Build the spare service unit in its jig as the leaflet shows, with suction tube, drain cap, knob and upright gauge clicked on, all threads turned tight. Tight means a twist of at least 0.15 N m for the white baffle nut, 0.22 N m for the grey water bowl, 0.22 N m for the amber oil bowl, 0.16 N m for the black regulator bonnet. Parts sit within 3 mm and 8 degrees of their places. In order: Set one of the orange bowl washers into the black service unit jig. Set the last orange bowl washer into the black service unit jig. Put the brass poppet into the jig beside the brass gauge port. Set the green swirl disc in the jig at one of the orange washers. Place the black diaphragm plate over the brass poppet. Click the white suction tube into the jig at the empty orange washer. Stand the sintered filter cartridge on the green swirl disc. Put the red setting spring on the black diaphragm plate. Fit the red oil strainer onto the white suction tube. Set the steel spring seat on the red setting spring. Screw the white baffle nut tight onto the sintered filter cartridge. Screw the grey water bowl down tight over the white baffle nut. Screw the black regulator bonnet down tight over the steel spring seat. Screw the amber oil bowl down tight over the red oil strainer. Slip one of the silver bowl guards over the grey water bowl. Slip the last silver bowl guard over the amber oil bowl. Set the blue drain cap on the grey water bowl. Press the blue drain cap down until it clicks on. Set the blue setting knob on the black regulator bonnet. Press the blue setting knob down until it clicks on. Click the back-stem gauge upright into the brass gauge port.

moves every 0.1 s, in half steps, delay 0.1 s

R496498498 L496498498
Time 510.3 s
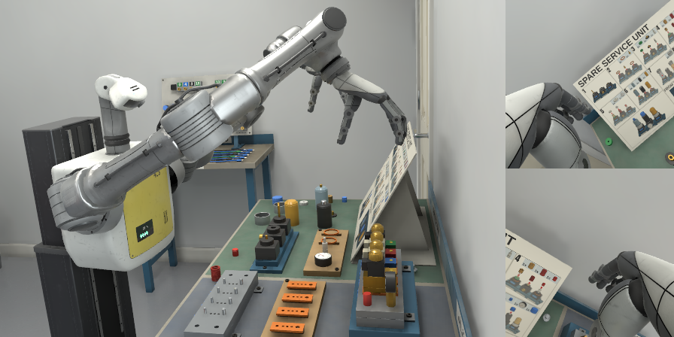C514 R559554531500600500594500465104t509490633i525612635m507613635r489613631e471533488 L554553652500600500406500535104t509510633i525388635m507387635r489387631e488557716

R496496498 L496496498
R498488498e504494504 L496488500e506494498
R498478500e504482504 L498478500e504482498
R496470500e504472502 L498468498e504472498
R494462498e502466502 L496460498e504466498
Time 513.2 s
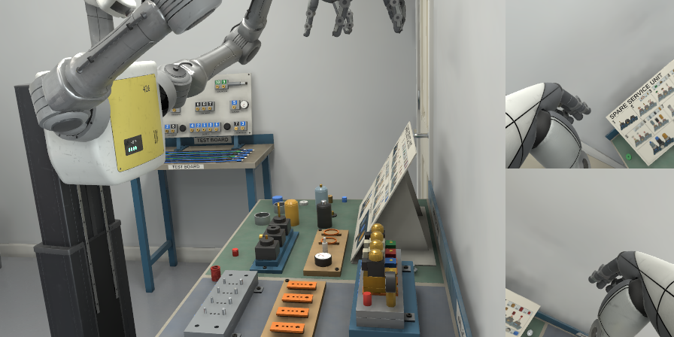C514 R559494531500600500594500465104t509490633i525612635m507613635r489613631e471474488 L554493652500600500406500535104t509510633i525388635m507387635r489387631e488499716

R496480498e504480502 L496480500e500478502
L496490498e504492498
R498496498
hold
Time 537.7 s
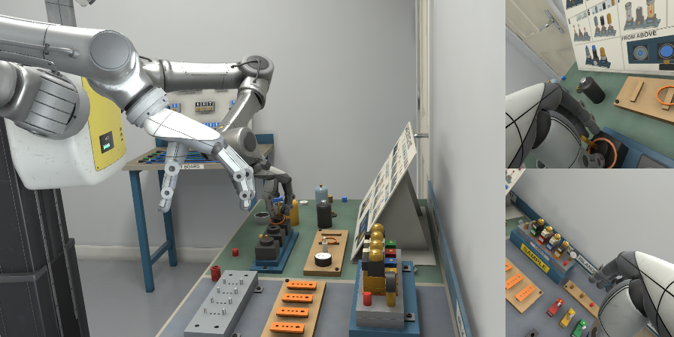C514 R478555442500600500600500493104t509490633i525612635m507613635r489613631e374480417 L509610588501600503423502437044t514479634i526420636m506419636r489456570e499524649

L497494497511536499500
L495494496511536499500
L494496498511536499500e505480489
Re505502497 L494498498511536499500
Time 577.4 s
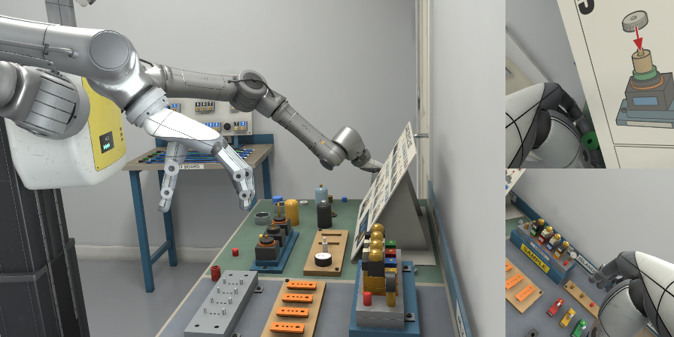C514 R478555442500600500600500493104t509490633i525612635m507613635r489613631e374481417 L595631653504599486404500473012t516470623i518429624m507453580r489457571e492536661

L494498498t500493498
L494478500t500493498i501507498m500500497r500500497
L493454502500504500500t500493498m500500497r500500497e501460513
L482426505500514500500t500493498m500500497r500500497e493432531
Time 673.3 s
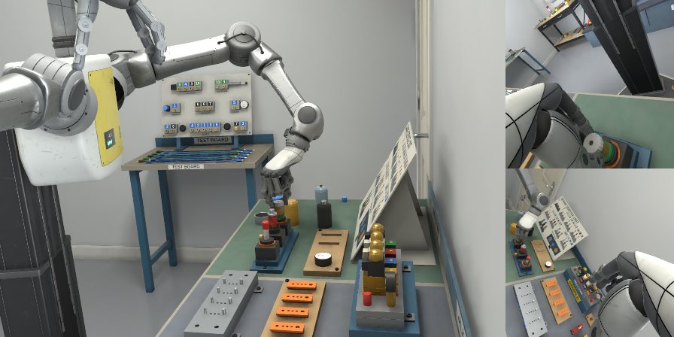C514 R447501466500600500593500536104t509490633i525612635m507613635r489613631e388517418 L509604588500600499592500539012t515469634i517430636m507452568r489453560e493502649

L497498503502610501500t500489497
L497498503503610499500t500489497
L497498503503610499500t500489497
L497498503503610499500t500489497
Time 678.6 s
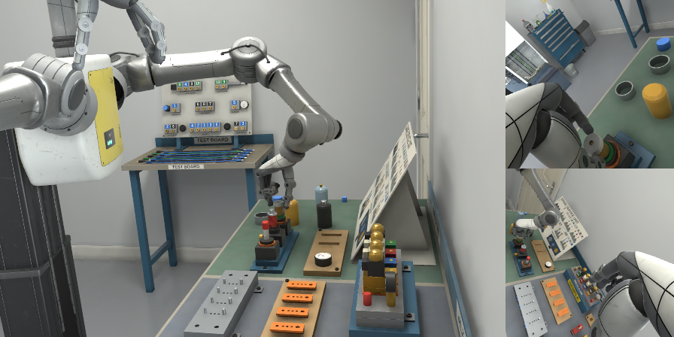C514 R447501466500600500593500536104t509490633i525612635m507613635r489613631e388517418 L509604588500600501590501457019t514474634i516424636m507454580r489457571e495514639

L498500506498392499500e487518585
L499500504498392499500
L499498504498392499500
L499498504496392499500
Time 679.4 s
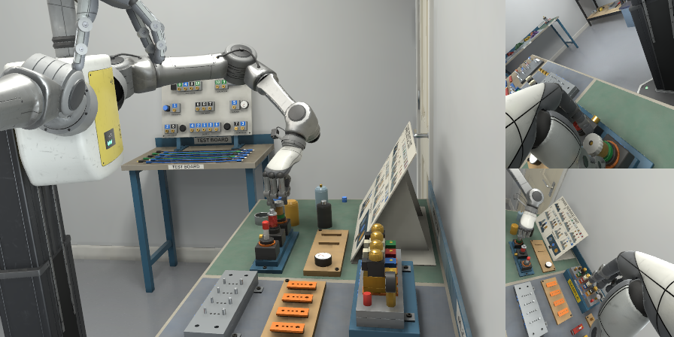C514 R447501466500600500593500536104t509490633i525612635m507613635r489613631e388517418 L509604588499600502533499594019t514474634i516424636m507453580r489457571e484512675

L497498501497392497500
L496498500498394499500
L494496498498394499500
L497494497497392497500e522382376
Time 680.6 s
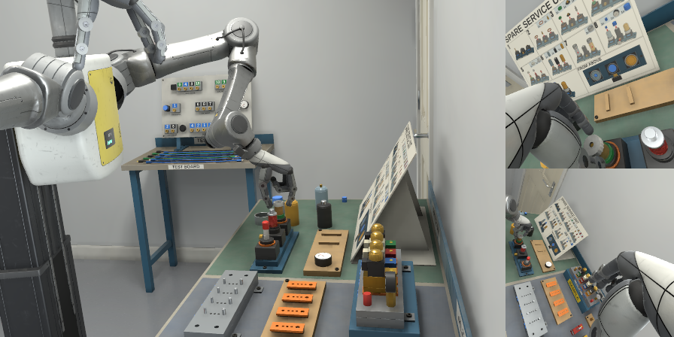C514 R447501466500600500593500536104t509490633i525612635m507613635r489613631e388517418 L509604588499600499404499473020t514474635i516424636m507453580r489457571e492503653

hold
hold
hold
Lt501495500i500505500
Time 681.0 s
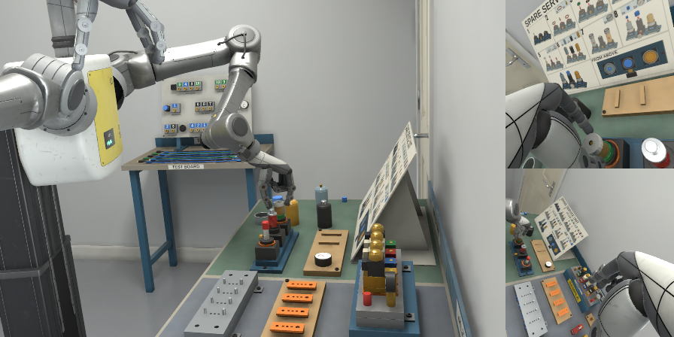C514 R447501466500600500593500536104t509490633i525612635m507613635r489613631e388517418 L509604588500600499406500466020t514474635i516424636m507453580r489457571e492503652

Lt501494500i500506500
Lt501494500i500507500
Lt500499500i500507500
Lt501495499i501506499
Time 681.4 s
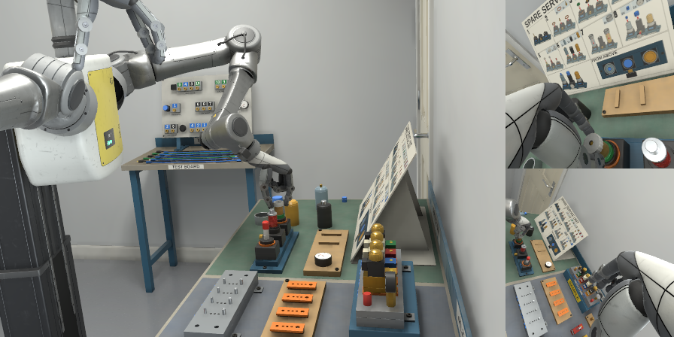C514 R447501466500600500593500536104t509490633i525612635m507613635r489613631e388517418 L509604588500600500406500466013t515471635i516429637m507453580r489457571e492503652

Lt501487496i502513495m500500498r500499498
Lt502479493i503520492m500500496r500500497
Lt502478493i503521492r500500497
L498498499500518500500t502478493m500500497r500500497
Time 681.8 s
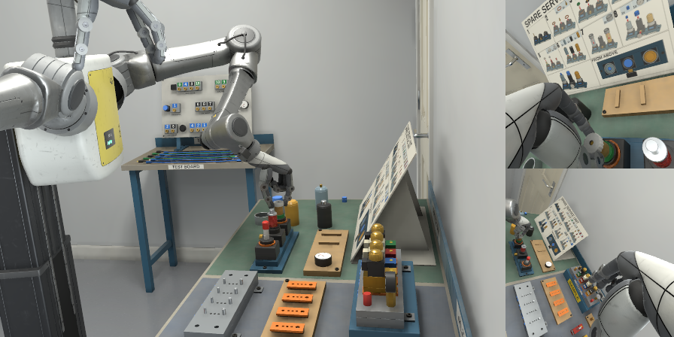C514 R447501466500600500593500536104t509490633i525612635m507613635r489613631e388517418 L509604588500600500406500466011t515469634i516431635m507453577r489456568e492503652

L500498500500546500500t502479493m500500497r500500497
L500496500498576499500t501482494i503518494m500500497r500500497e478488558
L497498501498596499500t502479494i504520494m500500497r500499497
L497498501498606499500t502478493i504521493m500500497r500499497e465478581
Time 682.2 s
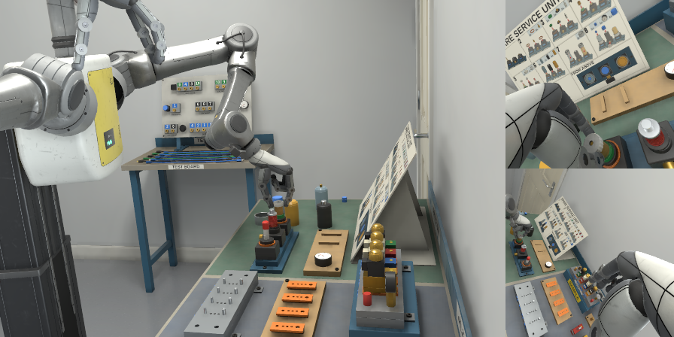C514 R447501466500600500593500536104t509490633i525612635m507613635r489613631e388517418 L509604588500600501403500525011t515469634i517431635m507453573r489456564e488501663

L497496501497610501500t501478493m500500497r500499497
L497498501499612502500t501479493m500500497
L497498501497610501500t502479493m500499497r500499498
L499496502497610501500t502479493i502520493
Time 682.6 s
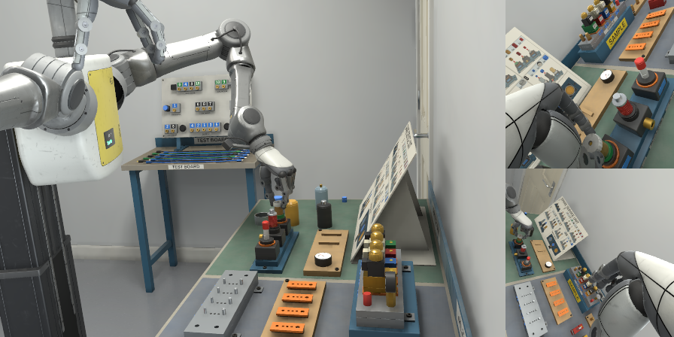C514 R447501466500600500593500536104t509490633i525612635m507613635r489613631e388517418 L509604588500600501443499582010t515469634i518432635m507453569r489455561e482497674

L499498502497610501500t502478493m500499499r500499499
L499498502499610502500t502479494m500499499e519506469
L499496502499610502500t502479493
L499498502499610502500t502479493
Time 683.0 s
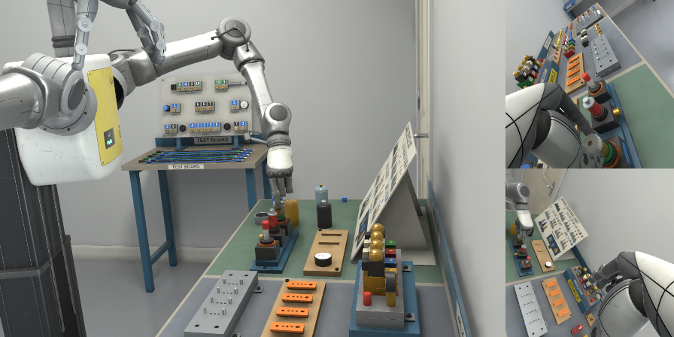C514 R447501466500600500593500536104t509490633i525612635m507613635r489613631e388517418 L509604588501600500520500598011t516468634i516431635m507451567r489454560e485497669

L499498502499610502500t502479494
L499498502502610501500t502479494
L498498499502610501500t502480494e531524407
L498498499502610501500t502480493
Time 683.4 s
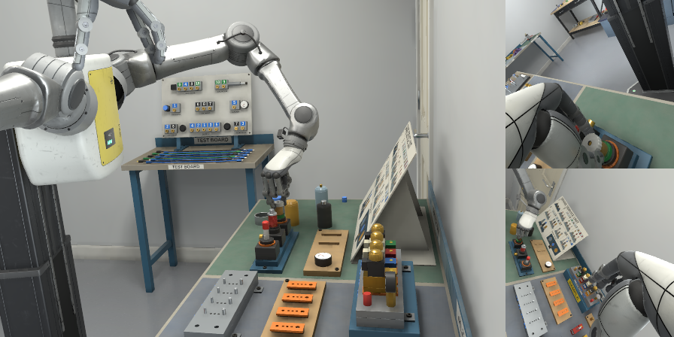C514 R447501466500600500593500536104t509490633i525612635m507613635r489613631e388517418 L509604588501600499585500553011t515468634i516431635m507451567r489454560e492502653

L498498499502608501500t502479493
L498498499502608501500t502479493
L497498501502610501500t502480493
L497498501503610499500t502479493
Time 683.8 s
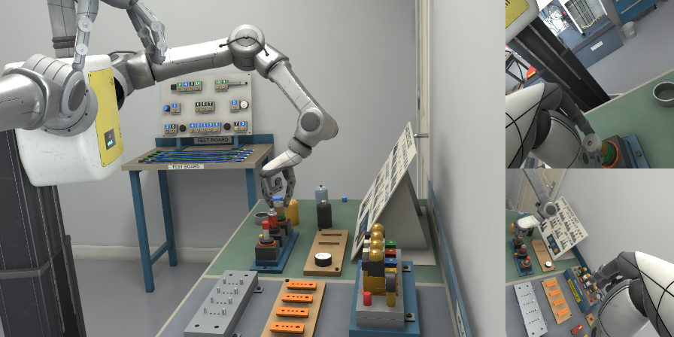C514 R447501466500600500593500536104t509490633i525612635m507613635r489613631e388517418 L509604588500600499597500476011t515468634i516431635m507451567r489454560e495503635

L497498501503610499500t502479493e497474413
L497496501503610499500t502479494
L497498501503610499500t502479494
L497498501501608498500t502479493
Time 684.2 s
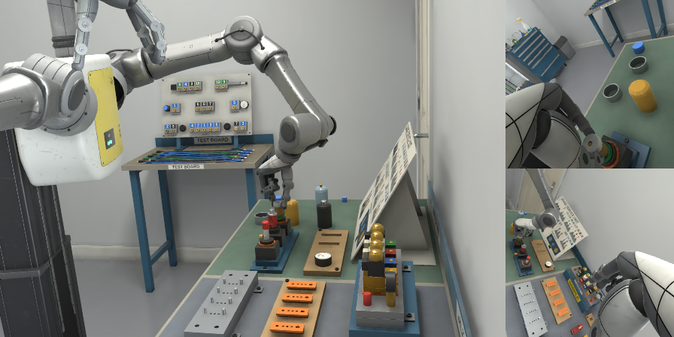C514 R447501466500600500593500536104t509490633i525612635m507613635r489613631e388517418 L509604588500600500550500413011t515468634i516432635m507451567r489454560e494497620

L497498501500610500500t501479493
L497498501500608500500t501479493
L497498501501608498500t501479493e482450469
L497498503501610498500t501479493
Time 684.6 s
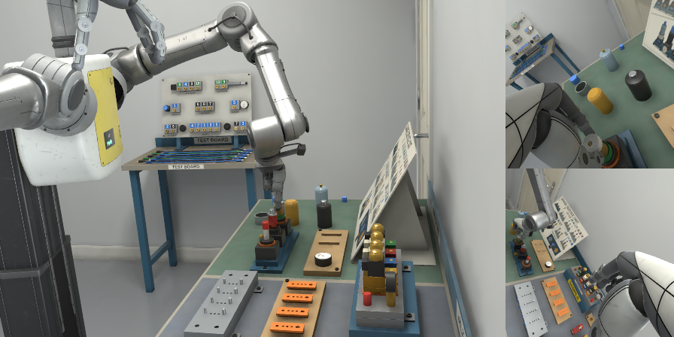C514 R447501466500600500593500536104t509490633i525612635m507613635r489613631e388517418 L509604588500600499472499404011t515468634i516432635m507451567r489454560e490487614

L497496503501610498500t501479493
L497498503500608500500t501479493
L499498504500608500500t501479494
L499498502498608499500t501479494e488466521
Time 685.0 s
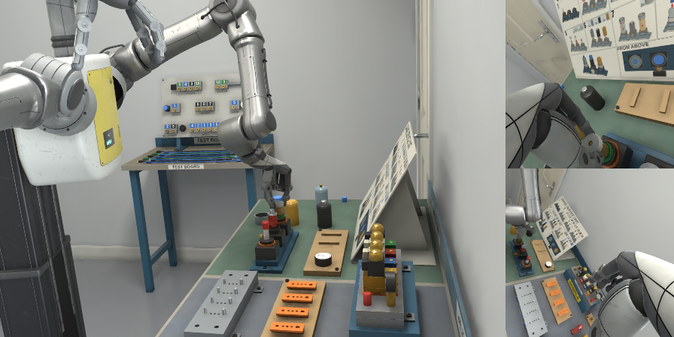C514 R447501466500600500593500536104t509490633i525612635m507613635r489613631e388517418 L509604588500600500407500463011t515469634i516432635m507451567r489454560e487478614

L497498501498608499500t501479493e499482564
L497498503498598499500t501479493e510506613
L497498503498578499500t501479493e510518619
L499498504498550499500t501479493e504516585
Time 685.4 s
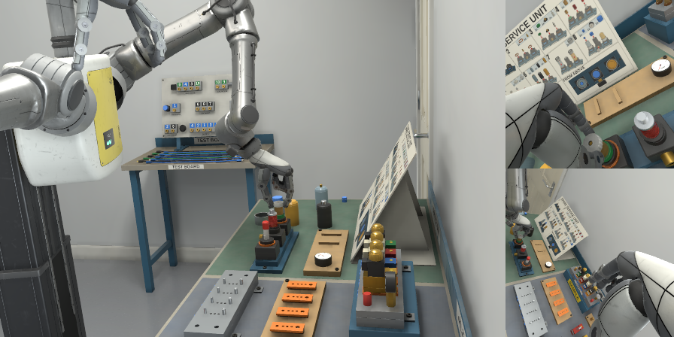C514 R447501466500600500593500536104t509490633i525612635m507613635r489613631e388517418 L509604588500600501402500522011t515468634i516431635m507451567r489454560e488477632

Lt501479493i504522492
Lt501479493
L499498502497500501500t501479493
Lt501479493
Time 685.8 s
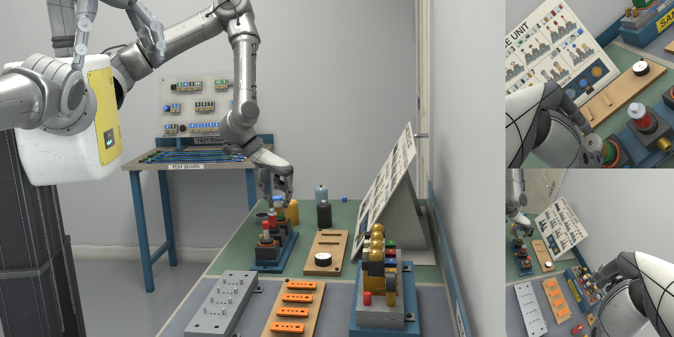C514 R447501466500600500593500536104t509490633i525612635m507613635r489613631e388517418 L509604588500600500405500531011t515468634i516431635m507451567r489454560e488478637

Lt501479493
L499498504500518500500t501479493e499506525
L497498501500548500500t501480493e496514565
L499498504500552500500t501480493e494514571
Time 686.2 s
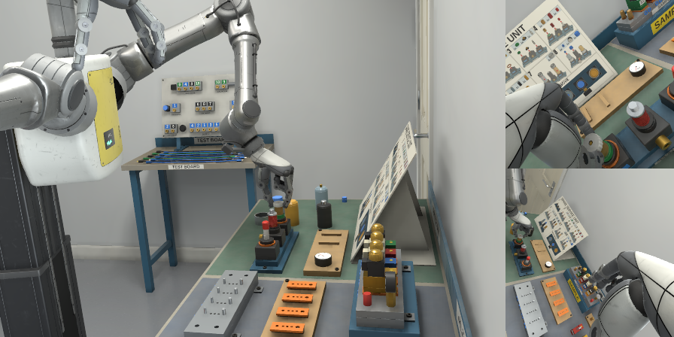C514 R447501466500600500593500536104t509490633i525612635m507613635r489613631e388517418 L509604587500600501410500544011t515468634i516431635m507451567r489454560e488479643

L500498506498530499500t501479493
Lt501480494i503521493
Lt501480494
Lt500480494
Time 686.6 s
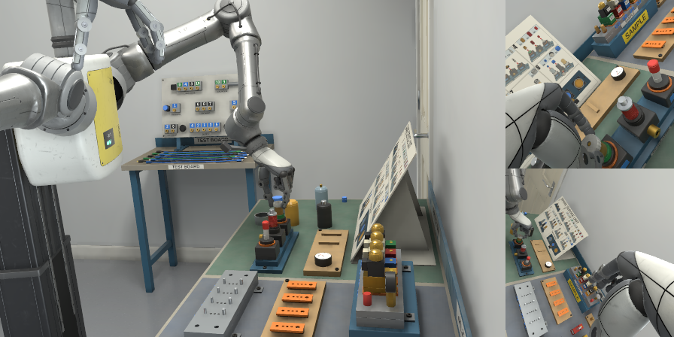C514 R447501466500600500593500536104t509490633i525612635m507613635r489613631e388517418 L508604587500600500417500556011t516468634i516431635m507451567r489454560e487481649

L502498507500522500500t502474491i505526490e496498511
L502498507500558500500t502473490i505527489e492500527
L503498508500564500500t502473490e492498527
L503498508499536502500t502473490
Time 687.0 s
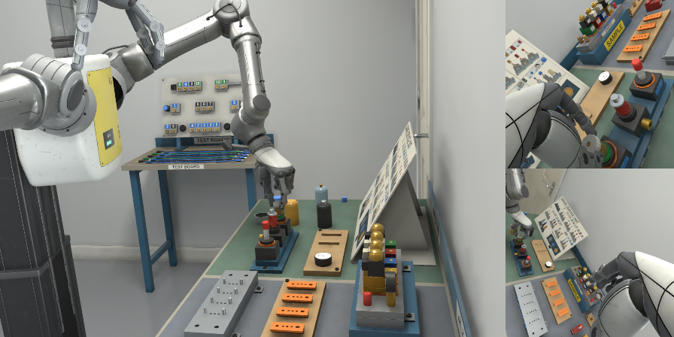C514 R447501466500600500593500536104t509490633i525612635m507613635r489613631e388517418 L509604588500600500437500578010t516467634i519432636m507451567r489454560e486481653

L500498504499512502500t502474490
L499498502500502500500t502475490
Lt502474490i502528488
Lt502474490
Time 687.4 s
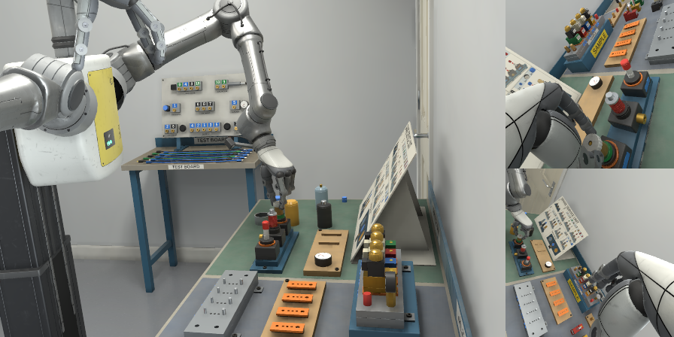C514 R447501466500600500593500536104t509490633i525612635m507613635r489613631e388517418 L509604588500600500441500581010t516467634i521431636m507451567r489454560e486480653

L499498504500516500500t502474491
L503498503500544500500t503474490
L503498503500564500500t503474490
L505498504500570500500t504474490e507486447
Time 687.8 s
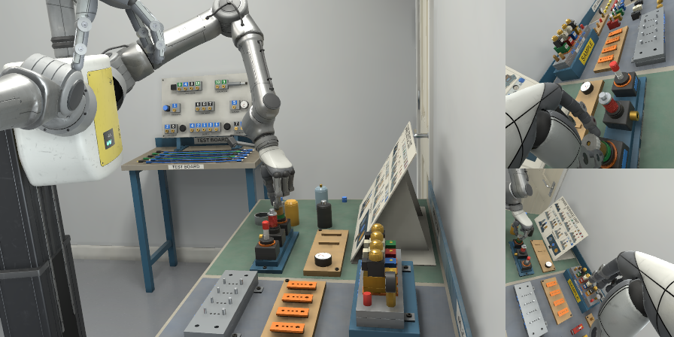C514 R447501466500600500593500536104t509490633i525612635m507613635r489613631e388517418 L508604588500600500465500594006t516466633i525436635m507451567r489454560e486479650

L507498505500556500500
L513496501498528499500t502478492i496518492
L513496501t502478492
Lt502478492
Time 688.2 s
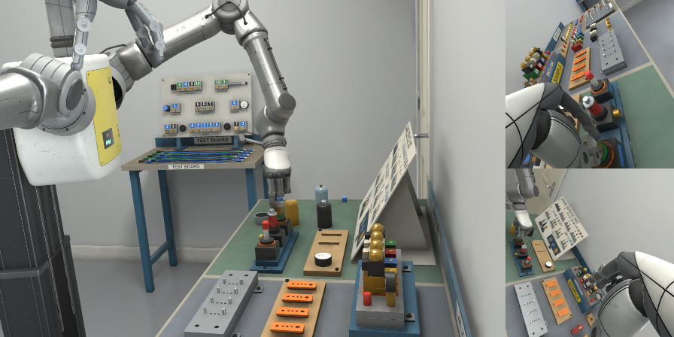C514 R446501466500600500593500536104t509490633i525612635m507613635r489613631e388517418 L507604588499600500489500599002t516463633i523439634m507451567r489454560e487478645

Lt502478491
L510498502t501489496i499510496
L504498501t500499500i501500500
L499498502500496500500t500501500i501499500
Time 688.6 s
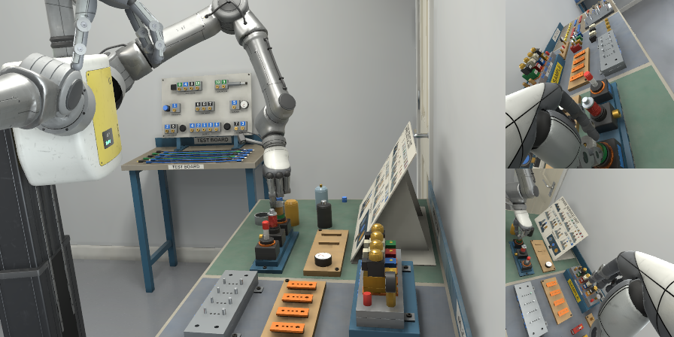C514 R447501466500600500593500536104t509490633i525612635m507613635r489613631e388517418 L506604588499600500490500599003t516464633i523439634m507451567r489454560e487478645

Li500499500
Lt500500499i500499500
L499496502498496499500i500499500
Lt499505500i500495500m500500501r500500501
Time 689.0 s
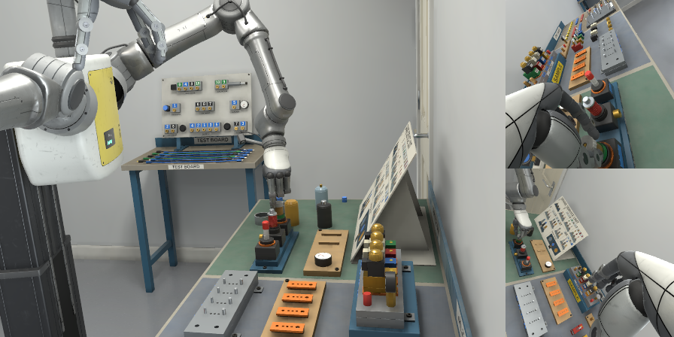C514 R447501466500600500593500536104t509490633i525612635m507613635r489613631e388517418 L507604588499600500487500599006t516466633i523437634m507451567r489454560e487478646

L499498502500496500500t498510501i499487501m500501506r500502505
L499492502t498510501i496485501r500503507
L497478501t499505501i495490501m500500506r500502507
L497468501i495498500m499500506r500500505
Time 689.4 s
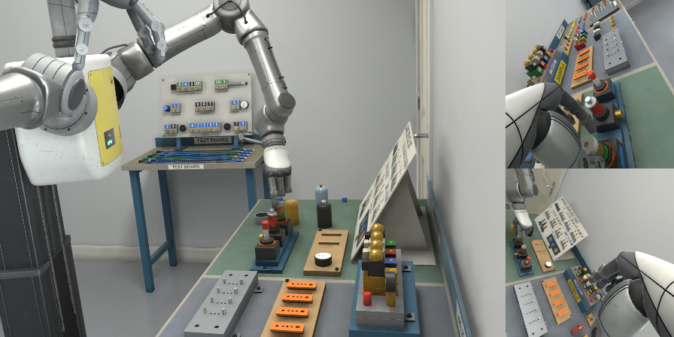C514 R447501466500600500593500536104t509490633i525612635m507613635r489613631e388517418 L507602588499600500486500599022t514476634i520422635m507452574r489457567e486476646

L495466502m499500506r500500504
L497472501500476500500m500501504
L500486500498434499500i499501500m500500502
L497496501498404499500m500500501
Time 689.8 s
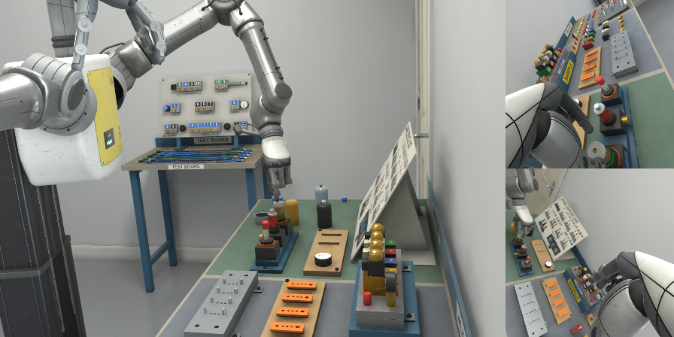C514 R447501465500600500593500536104t509490633i525612635m507613635r489613631e388517418 L507597587499600499465500594021t514475634i517423635m507453579r489457571e483472650

L495500507500394500500
L496500509502392501500e509598576
L498498506500392500500e521582517
L499498497499392497500
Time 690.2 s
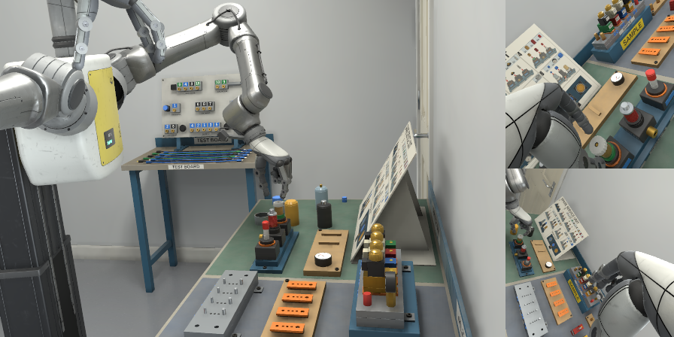C514 R447501467500600500593500536104t509490633i525612635m507613635r489613631e388517418 L507597589498600499409499541021t514475634i516423635m507453580r489457571e485490666

L498498495501394498500e538550435
L497500497501392498500
L497500501501392498500
L499500504503392499500
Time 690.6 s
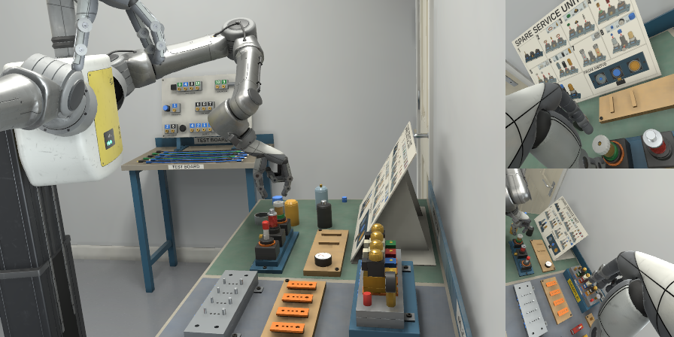C514 R447501465500600500593500536104t509490633i525612635m507613635r489613631e388517418 L507597588500600498406499465021t514475634i516423635m507453580r489457571e492500652

L497500501502392501500e522542427
L496502499502392501500
L498500499503394499500e512526442
L497500501502392501500e507506443
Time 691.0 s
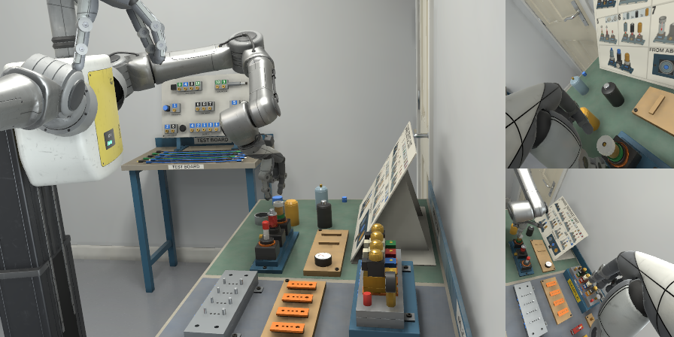C514 R447501466500600500593500536104t509490633i525612635m507613635r489613631e388517418 L507597588501600499459500409021t514475634i516423635m507453580r489457571e495508640

L498500499500392500500e504506461
L498500499500392500500e503512475
L499500502500394500500
L499500502500394500500e501532515
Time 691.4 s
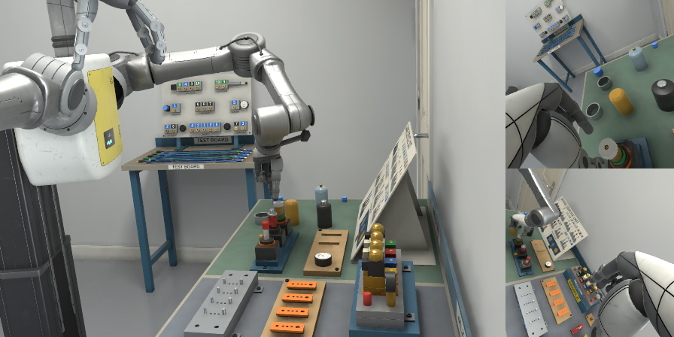C514 R447501466500600500593500536104t509490633i525612635m507613635r489613631e388517418 L506597588501600501545500411021t514475634i516423635m507453580r489457571e496510635

L499500502498394499500
L499500502498392499500
L499500504498392499500
L499500504498394499500
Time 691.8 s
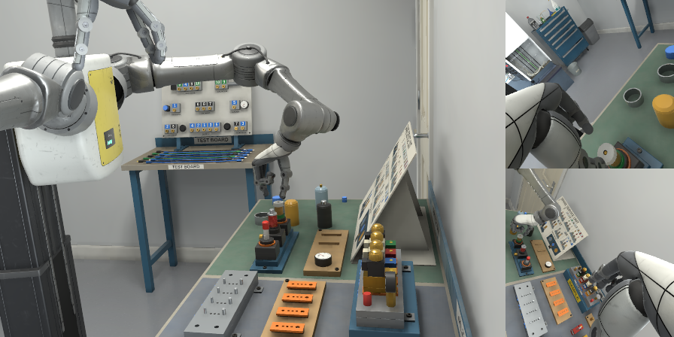C514 R447501466500600500593500536104t509490633i525612635m507613635r489613631e388517418 L507597588501600502592500460021t514475634i516423635m507453580r489457571e495517644

L499500504498392499500
L499502502497392501500
L499500502497394501500e470512589
L499500504498392499500
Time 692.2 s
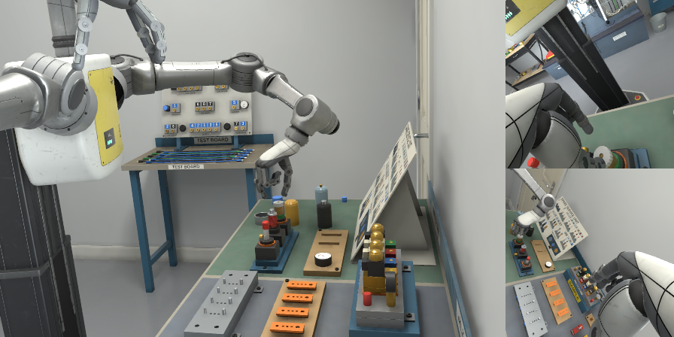C514 R447501466500600500593500536104t509490633i525612635m507613635r489613631e388517418 L507597588499600502593500536021t514475634i516423635m507453580r489457571e490521661

L499500504499392497500
L497500503498392499500
L497498501496392499500
L497500501497392497500
